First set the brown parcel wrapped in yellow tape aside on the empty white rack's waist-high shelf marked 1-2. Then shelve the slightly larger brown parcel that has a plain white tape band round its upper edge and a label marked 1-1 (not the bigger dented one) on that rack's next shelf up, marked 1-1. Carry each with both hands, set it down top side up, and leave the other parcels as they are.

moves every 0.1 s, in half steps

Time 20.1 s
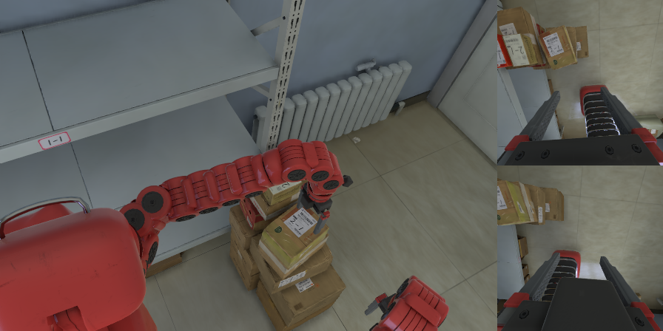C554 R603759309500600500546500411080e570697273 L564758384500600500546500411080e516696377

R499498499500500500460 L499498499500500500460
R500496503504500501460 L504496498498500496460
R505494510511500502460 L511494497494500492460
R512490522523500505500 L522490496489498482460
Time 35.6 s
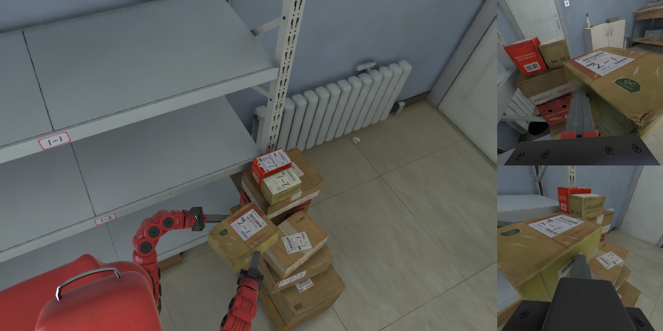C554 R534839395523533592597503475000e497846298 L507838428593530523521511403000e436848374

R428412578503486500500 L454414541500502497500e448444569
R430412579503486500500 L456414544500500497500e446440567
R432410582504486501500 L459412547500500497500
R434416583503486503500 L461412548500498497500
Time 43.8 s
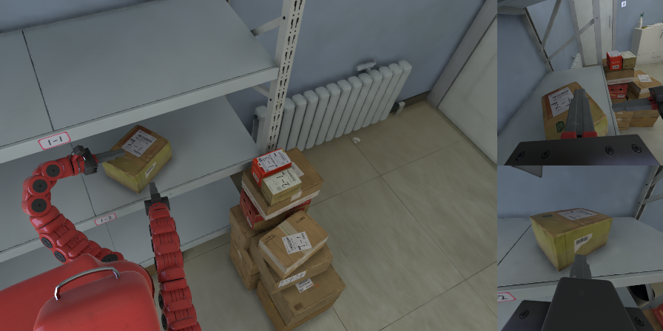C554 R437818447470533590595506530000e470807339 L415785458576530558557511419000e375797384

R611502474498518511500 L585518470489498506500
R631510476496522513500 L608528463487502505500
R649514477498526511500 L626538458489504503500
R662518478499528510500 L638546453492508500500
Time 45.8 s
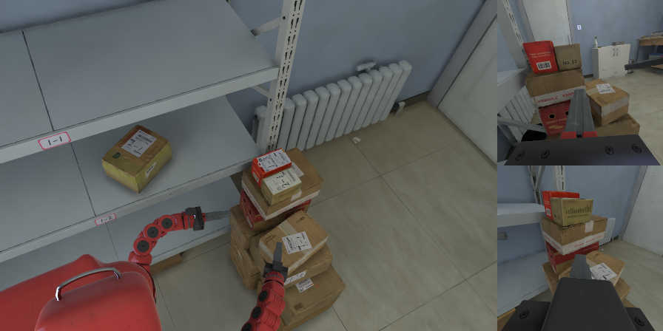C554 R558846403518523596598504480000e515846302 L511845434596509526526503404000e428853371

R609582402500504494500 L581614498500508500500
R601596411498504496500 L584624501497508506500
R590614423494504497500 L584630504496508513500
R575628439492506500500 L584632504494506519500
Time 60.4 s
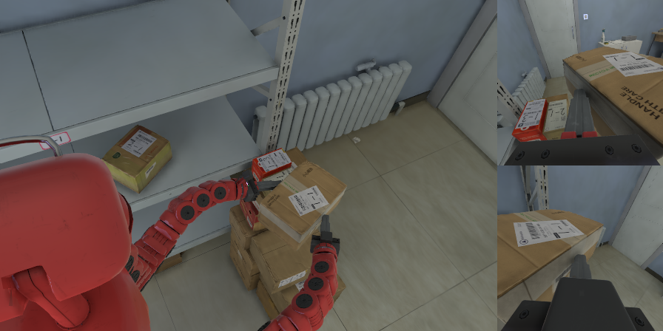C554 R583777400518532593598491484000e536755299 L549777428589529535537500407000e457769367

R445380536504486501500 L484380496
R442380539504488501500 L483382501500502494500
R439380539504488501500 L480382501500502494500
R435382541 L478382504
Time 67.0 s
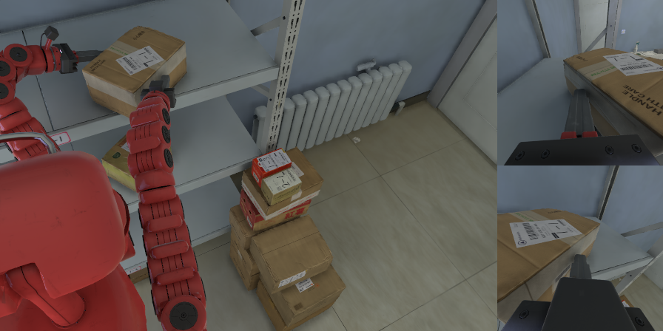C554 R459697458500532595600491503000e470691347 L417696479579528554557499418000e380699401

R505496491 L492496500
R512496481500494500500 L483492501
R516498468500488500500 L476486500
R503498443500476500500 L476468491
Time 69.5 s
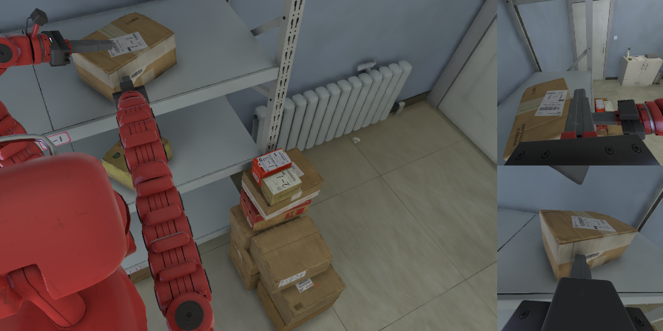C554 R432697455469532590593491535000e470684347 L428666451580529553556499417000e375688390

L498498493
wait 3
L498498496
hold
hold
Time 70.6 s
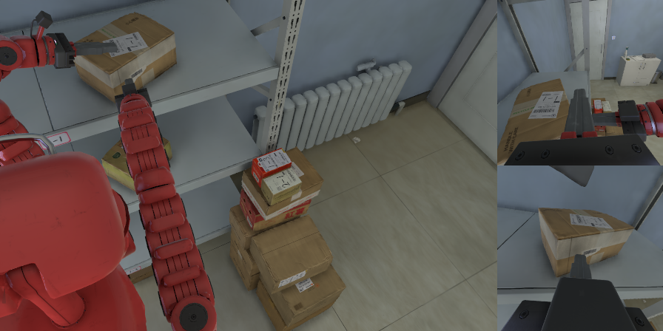C554 R435697452471533590594491534000e472690345 L433666449581529551554498416000e377689391

R603496445503514500540 L603496456501514499540
R620498444501516501540 L613496452501516499540
R628502447501516501540 L614496450501516499540
R631502449500516500540 L613496452500518500540
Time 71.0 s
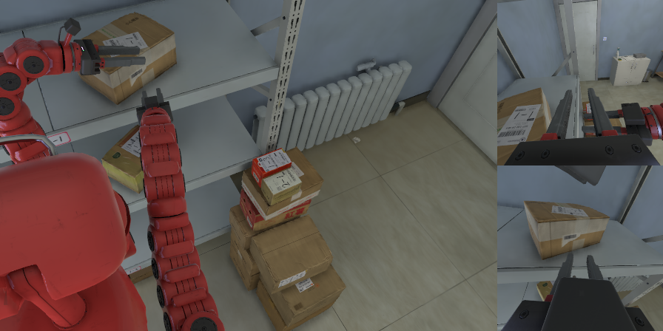C554 R453697443478532592596491526033e476702338 L451666442585528545547499412038e385691394

R624500457500516500540 L602498455500516500540
R609500465500516500532 L589498460500514500528
R585500473500512500500 L569498466500510500500
R563500479500510500500 L550496475500508500500
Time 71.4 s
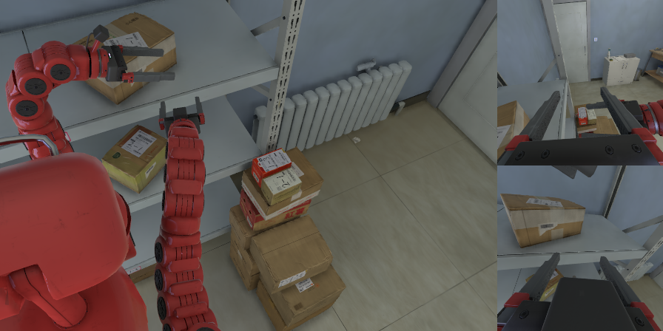C554 R472698437485532593598492518080e479708334 L467666436588528538540499408080e394692398

R538494486501506499500 L529496483
hold
hold
hold
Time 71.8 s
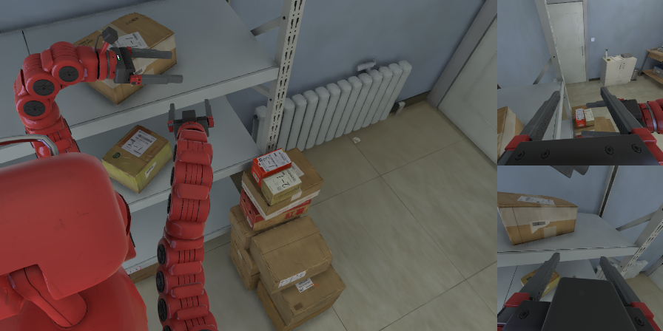C554 R477698436488532594598491516080e480709333 L470666435589528536538499408080e397692399

hold
hold
hold
R500496494
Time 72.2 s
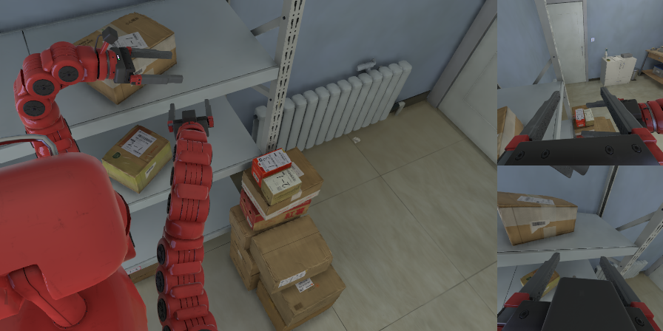C554 R477698436488532594598491516080e480709333 L471666435589528536538499408080e397692399

hold
hold
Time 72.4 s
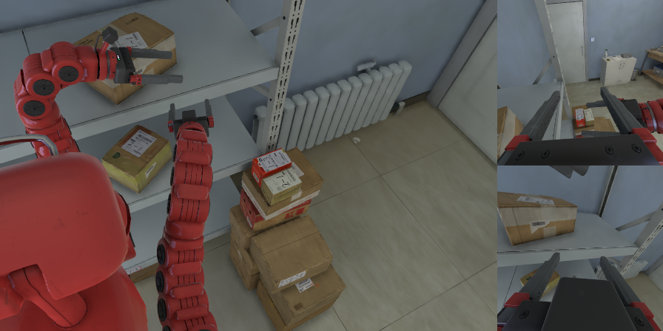C554 R477698436488532594598491516080e480709333 L471666435589528536538499408080e397692399

hold
hold
hold
hold
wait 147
done
